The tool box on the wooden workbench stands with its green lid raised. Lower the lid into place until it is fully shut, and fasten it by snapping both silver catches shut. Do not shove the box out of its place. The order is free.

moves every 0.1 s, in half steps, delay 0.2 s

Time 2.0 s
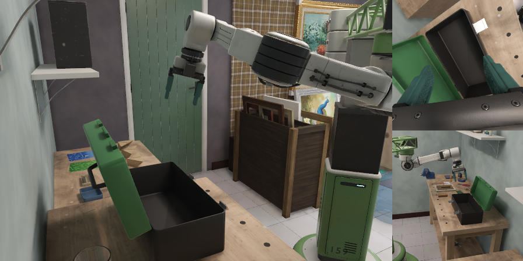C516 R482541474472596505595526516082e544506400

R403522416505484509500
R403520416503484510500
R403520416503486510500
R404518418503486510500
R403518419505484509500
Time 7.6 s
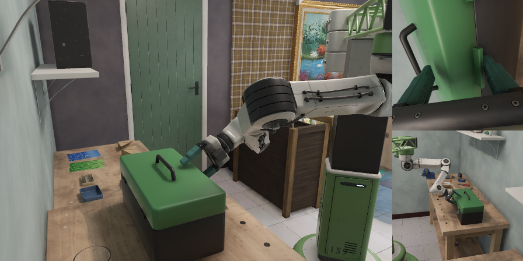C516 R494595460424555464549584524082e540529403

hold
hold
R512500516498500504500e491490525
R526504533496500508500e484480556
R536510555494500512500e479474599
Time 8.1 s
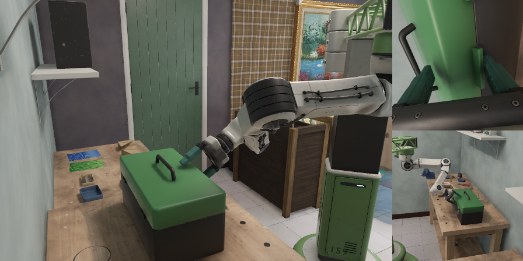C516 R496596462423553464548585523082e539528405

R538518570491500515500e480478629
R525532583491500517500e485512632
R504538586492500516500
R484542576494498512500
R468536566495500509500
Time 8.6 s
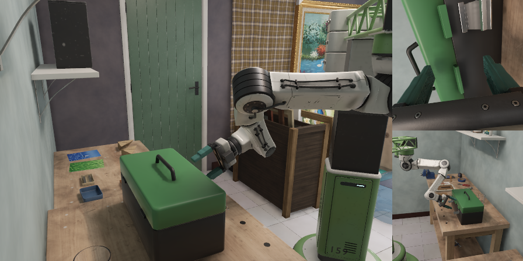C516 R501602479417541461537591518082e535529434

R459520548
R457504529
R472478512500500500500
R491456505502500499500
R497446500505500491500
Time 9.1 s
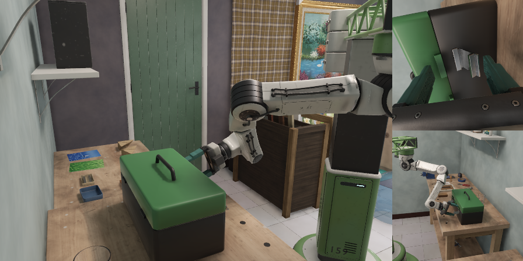C516 R492604490416536459533593515082e536534445

R489450493511500478500
R478464489515500468500
R470476485519500462500
R470490485520500461500e501480433
R474498487519500462500e501492438
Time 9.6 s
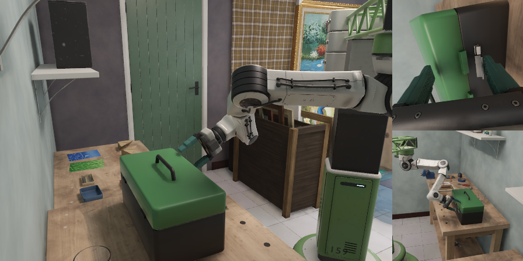C516 R488595488428560465554580526082e535522434

R480504491515500470500
R487506493509500480472
R495506497506500488500
hold
hold
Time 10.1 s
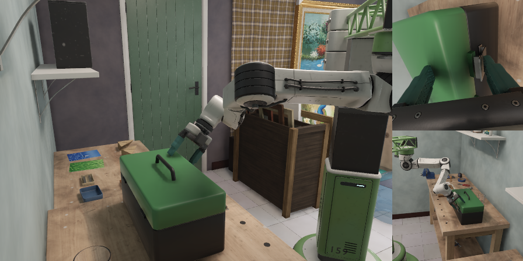C516 R484595486443577472569564534082e536521424

hold
R500502500500500500500
hold
hold
hold
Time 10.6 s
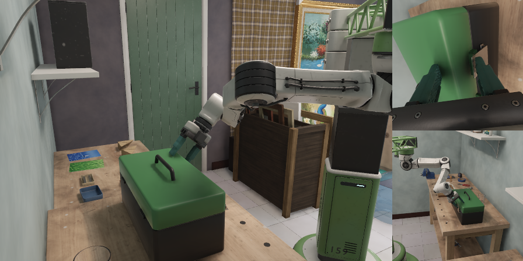C516 R484594486441576472568565533056e536520424

R513502497501494504525
R528492490501484514500
R556496471501472524500
R577508452505464532500
R586526429508460532500e500512487
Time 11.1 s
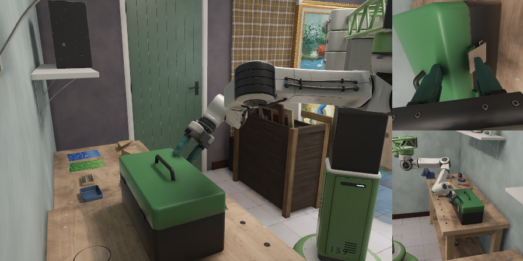C516 R492593482436568464554573542055e536521424

R586534409511458530500e503492490
R580538395513458523500e504478479
R578542389514460517500e505484471
R573544389513462513500e507508454
R565544395512464508500e509524437
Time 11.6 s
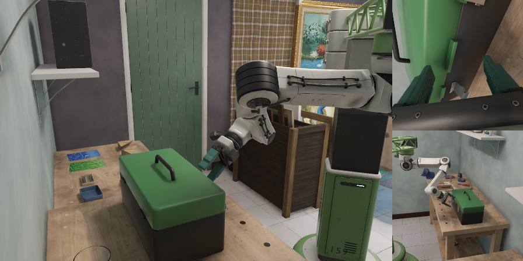C516 R511602460437559449521576562081e536520419

R550534409508472501500
R533522425505482496500
R514516440502490496500
R499510450502494496500
R495486471
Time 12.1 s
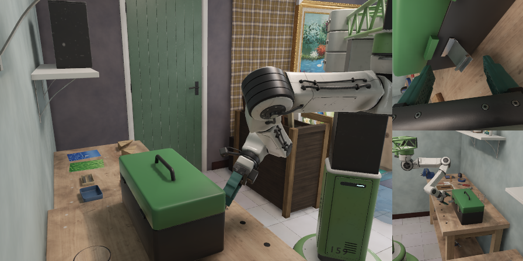C516 R522610437448562441506571570081e540524404

R498462491499500498500
R493446501494508489500
R480442498488518479500
R468448498484528467500e517434486
R460458498479534458500e517442486
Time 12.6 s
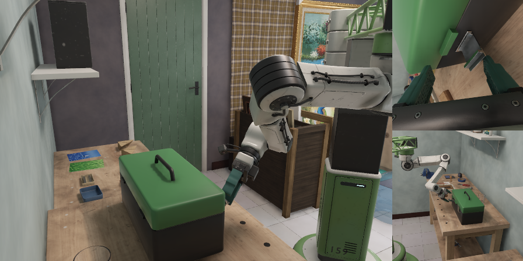C516 R519599434451565442520573565081e543514399

R456470499480540455500e515452496
R460484501480542455500e509476493
R470496504483536462500e504502489
R479502506486528473473e499510496
R490502503493516485500
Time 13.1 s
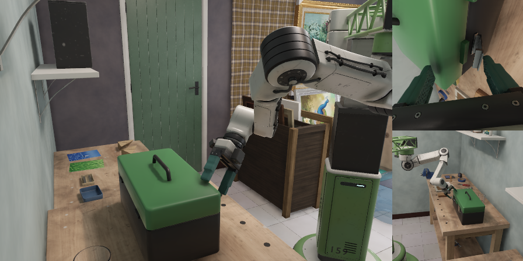C516 R510595435458572445564566539082e546505396

hold
R498500501500502500500
R501502502
hold
hold
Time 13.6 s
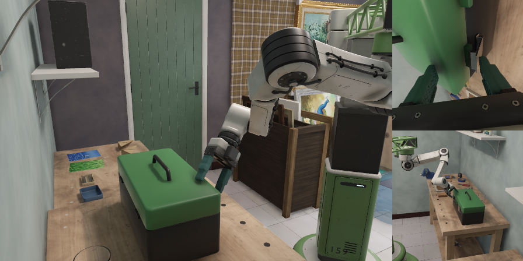C516 R508593435457572445567566534061e546505396

R507514502501500494496
hold
hold
R502504509503504495538
R496490518503506495500
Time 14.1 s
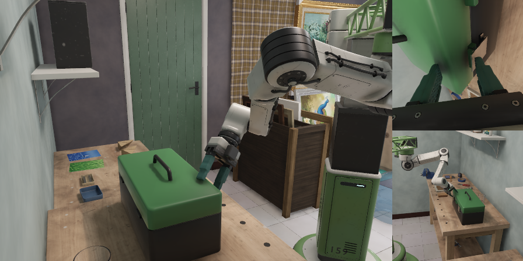C516 R508593435457571444567567533056e546505396

R499464537
R502440547
R505442545
R504460530
R503480513
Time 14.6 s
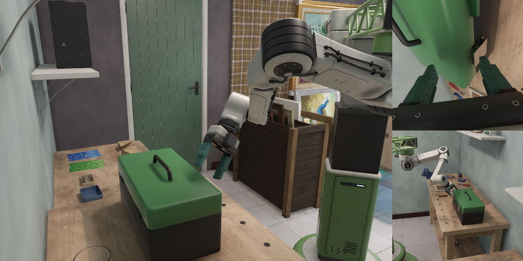C516 R508583443457573446569565532079e546499401

hold
hold
hold
hold
hold
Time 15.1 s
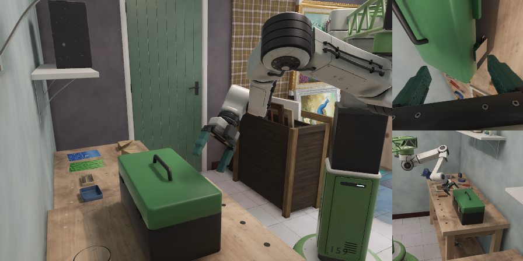C516 R508581445457573446569565532094e546497402

hold
hold
hold
hold
hold
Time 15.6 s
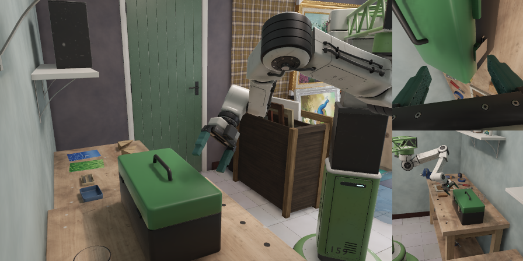C516 R508581445457573446569565532094e546497402

done
